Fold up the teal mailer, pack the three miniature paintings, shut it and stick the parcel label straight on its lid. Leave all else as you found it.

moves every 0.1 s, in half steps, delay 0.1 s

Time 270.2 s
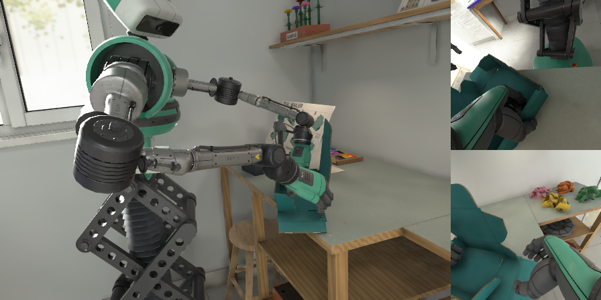C513 R543583450501573568597517480053t515513624i521581625m504581625r488581622l473582609e451526374 L553600529514596526552471580019t520470624i522433625m504439624r487437622l472435609e498517577

Lt492503500i499496501
Lt497496499i499500500m500500501r500503500l500503500
Lt502489498i500504499m500502500
Lt505484496i500507498m500503498
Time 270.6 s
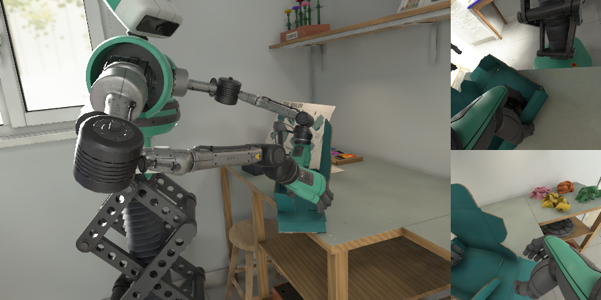C513 R543583450501573568597517480053t515513624i521581625m504581625r488581622l473582609e451526374 L553600529514596526552471580023t514472624i521431625m504437625r487437622l472435609e498517577

Lt504482495i500510498m500504498
Lt502489497m500502499
Lt500495499r500501500l500501500
Lt499500500i500503499r500502500l500502500
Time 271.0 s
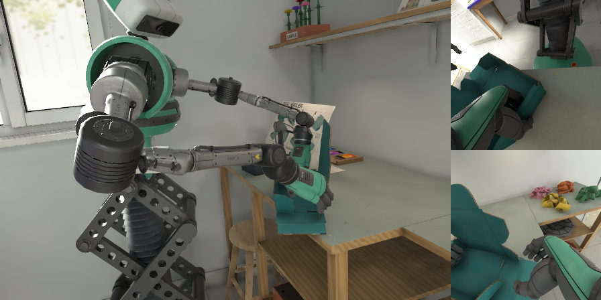C513 R543583450501573568597517480053t515513624i521581625m504581625r488581622l473582609e451526374 L553600529514596526552471580008t517461622i521435625m504440624r487439622l472437609e498517577

R506504500502500499500 L500500500498494501500t500499500i500501500r500501500l500501500
R518510497508500492500 L502500499492484501500i500499500r500499500l500499500
R527514493512498486500m500501500l499501500 L502500499490476502500i500501500m500501500r500499500l500499500
R531516491514498486500 L502500499488472503500i500501500
R531516496512498488500 L502500499488472503500
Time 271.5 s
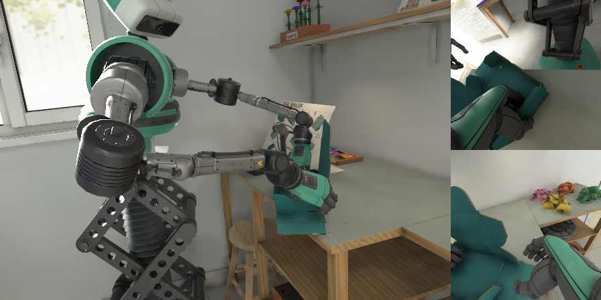C513 R547585449505569572598512482053t515513624i521581625m504581625r488581622l473583609e451529375 L553600528510597522543475587010t517462623i521435625m504440624r487439622l472437609e496518580

R528516499513500490500 L502500499488472503500t500497499i500501500
R521516504511500491500 L502500499488474503500t500496499i500501500r500501500l500501500
R516516508512502493500 L502502499490476502500i500502500m500503499
R512516512512502497500 L502506499492482501500t498505501i500500501m500498501r500499500l501499500
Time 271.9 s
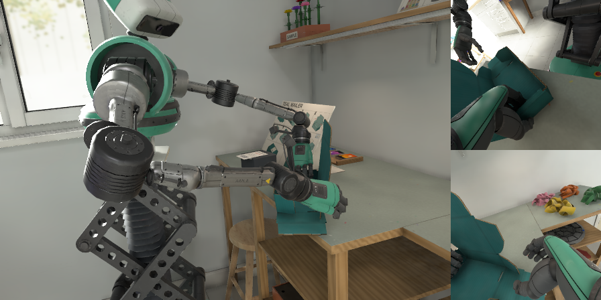C513 R552588450508563577598508483053t515513624i521581625m504581625r488581622l472583609e453532377 L553600528505598517528483594010t517462623i521436625m504440624r487439622l472437609e495520583

R510516513513502499500 L500512500t498507502i500502501r500498500l501497500
R512516512512500497500 L500518500t498504501i500499500r500499500l500499500
R512516514512500497500 L501520502t499502501i500502500r500499500l500499500
R511514511508502499500e507518512 L500522504
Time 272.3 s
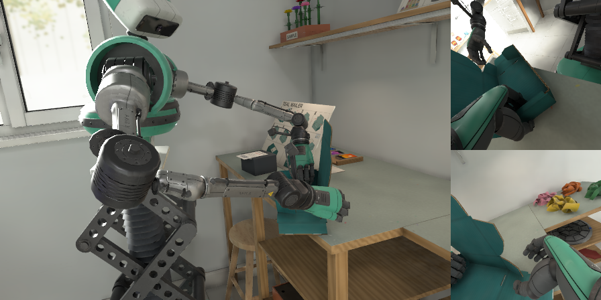C513 R554591453510555583598507483053t515513624i521581625m504581625r488581622l472583609e455537380 L553601527503599513520487597014t515468624i521439624m504438625r487438622l472436609e494521583

Re504508505 Li500499501e503500497
Lm500499501
R503502501500500500500 L502520510t500498499i500496502m500498501
hold
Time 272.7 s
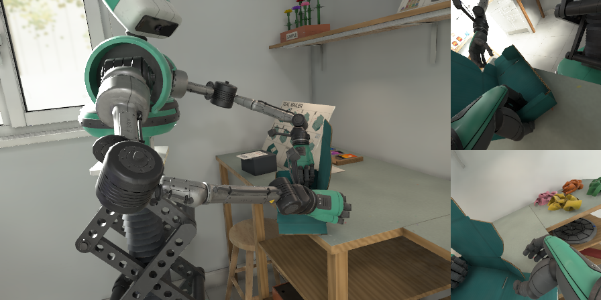C513 R555592454511553584598507482053t515513624i521581625m504581625r488581622l472583609e455538381 L553601527503599512520488597014t515470625i521441624m504439624r487438622l473435609e494521583

Li500495502m500498502
R504500505 Li500494502m500498502
R507504527503500501500 Lt500498499
R511506554504500500500 Lt500497499i500493502m499497501
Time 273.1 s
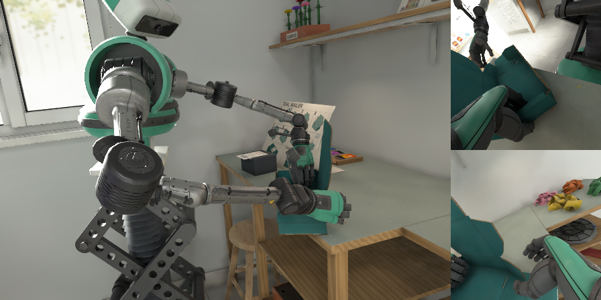C513 R555592454511553584598507483053t515513624i521581625m504581625r488581622l472583609e456539382 L553601527503599512520488597014t515469625i521441624m504439625r487438622l473435609e494521583

R514508566504500500500
R515508563504500498500 Li500492503m499497502
R512506556
R509504548 Lt501497500m500497502
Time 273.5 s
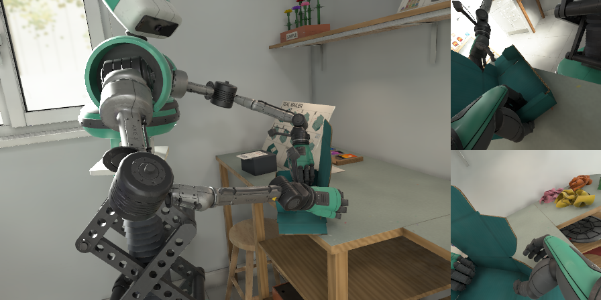C513 R557593465511550586598507483053t515513624i521581625m504581625r488581622l472583609e458546387 L553601527503599512520488597014t515469624i521440625m504439625r487438622l473435609e494521583

R501502534500502500500 Li500491503
R494504522 Li500491502
R486504512
R483502507 Li499490502
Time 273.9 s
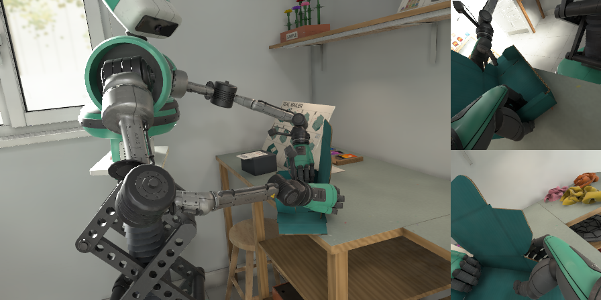C513 R556594473512550586598507483053t515513624i521581625m504581625r488581622l472583609e456553393 L553601527503599512520488597014t515468624i521440625m504438626r487438622l473435609e494521583

R483500505
R483500505
R489502505m500499500
Rm500498500 Li500490502
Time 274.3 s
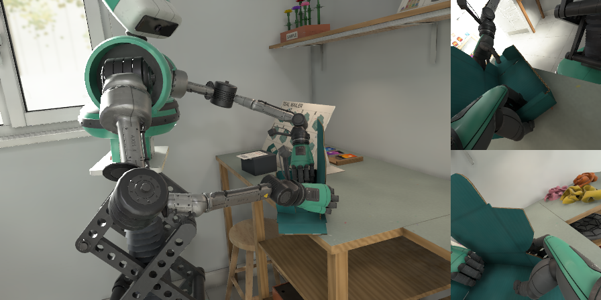C513 R552594474512550586598506483055t515513624i521582625m504583625r488582622l472583609e452553393 L553601527503599512520488597014t515468624i521440625m504438625r487438622l473435609e494521583

Ri501498500m500497500 Li500489502
Li500495501m500502500r500503500l500503500
Ri500497500m499496500 Lt500499500i500498501m500505500r500505500l500505500
Ri500497500 Lr500505500l500505500
Lt500499500i500498501m500505500r500505500l500505500
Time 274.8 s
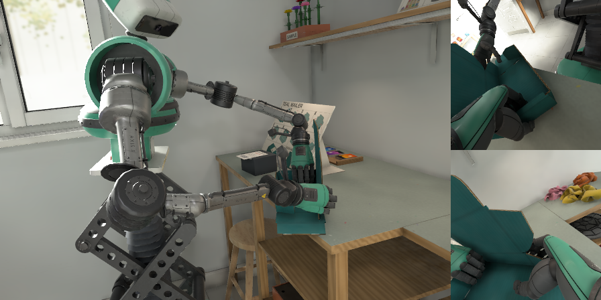C513 R552594474512549586598506483053t515513624i521581625m504582626r488581622l472583609e452553393 L553601527503599512520488597012t515469625i521441624m504442625r487442622l472440609e494521583

Ri500498500m500497500 Lt501490498i500501500m500500499r500503500
Lt502475491i499508497m501504498
Rm501497499 Lt505462482i499515494m501507496
Lt505461479i499516493m501508496r501506498
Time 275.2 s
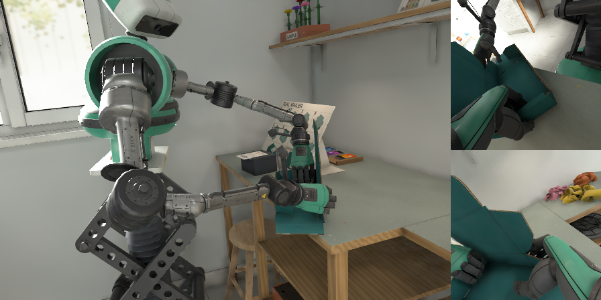C513 R552594474512550586598507483052t515513624i521580625m504580625r488581622l472583609e452553393 L554602528503599512520487597004t515464624i521445623m505444623r487444622l472443609e494521583

Ri499500500 Lt505464481i499514494m500507497
Ri500501500m500499500
hold
Li500514494
Rm500499500
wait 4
R503502501
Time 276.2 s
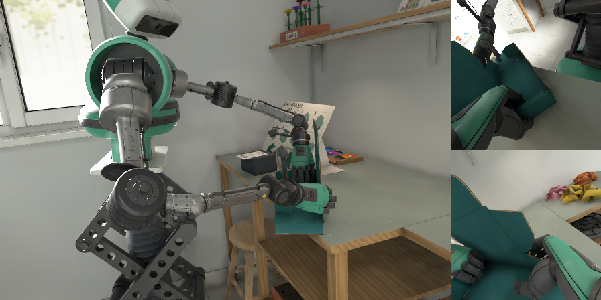C513 R552594474512550586598507483053t515513624i521581625m504581625r488581622l472583609e452553393 L554602528503599513520487597003t516463624i521445623m504445623r488445622l472443609e494521583

R503502503
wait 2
Rm501500500
Rm501500500
R503500481m500501500
R505498448500504500500m499500500
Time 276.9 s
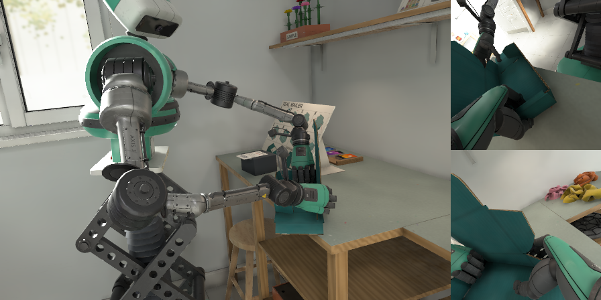C513 R552594475512549586598507483053t515513624i521581625m505581625r488581622l472583609e452554394 L554602528503599513520487597003t516463624i521445623m504445623r488445622l472443609e494521583

R501488419494506502500
R490476407486504504500
R470460428475500502500t500503500i500499500r500497500l500497500 L497518503
R451446466462498496500t501512499i500494500m500497500
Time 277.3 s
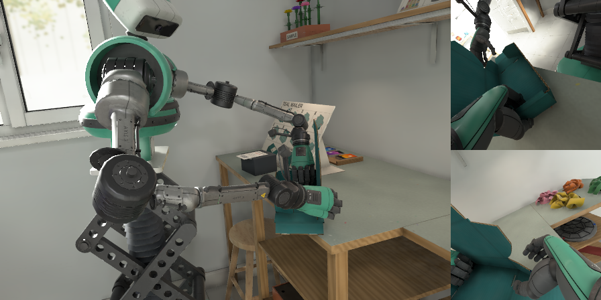C513 R551591458514555582598507479053t515513624i521581625m504581625r488581622l472583609e451545385 L554602528503599513520487597003t516463624i521445623m504445623r488445622l472443609e494521583

R440442512456500492500t500504500i500495500m500495500r500496500l500496500
R440450544454502489500t500502500i500496500m500495500r500497500l500497500 L497520503
R447466572455504486500t500508499i500495500r500495500l500495500
R453482591459504485500t500501500i500498500m500498500r500498500l500498500
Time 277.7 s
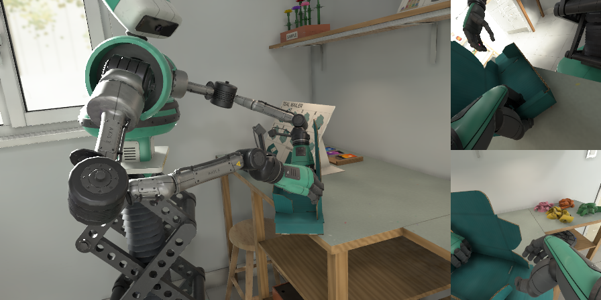C513 R539581461517576563598495480041t515519624i521575625m504576625r488577622l472578609e439545384 L554602528503599513520487597003t516463624i521445623m504445623r488445622l472443609e494521583

R460490601462506486500t500501500i500498500r500496500l500496500e500582593
R464494606462506487500t500508499i500494499m500496500
R476498609465508489500t499500500i500498500m500498500r500498500
R490502612466508492500t499500500i500499500r500497500l500497500
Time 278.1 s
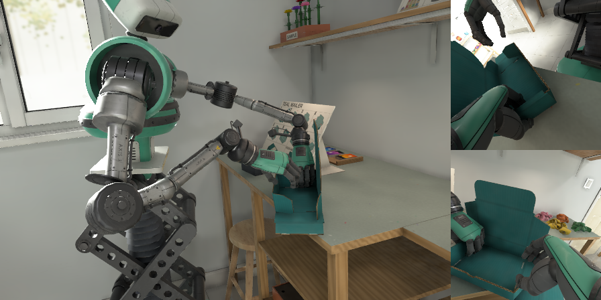C513 R531580483528589537596478480029t515527624i521569625m504572625r488572622l472574609e439564408 L554602528503599513520487597003t516463624i521445623m504445623r488445622l472443609e494521583

R502504614467508494500t501509498i500494499m500497499r500496500l500496500 L499522503
R506504614467508494500t500500501i500498500m500498500r500498500l500498500e557532628
R504508615467510494500t500501500i500497500m500496500r500497500l500497500e577514609
R505514611468510491500t499498501m500496501e584500597
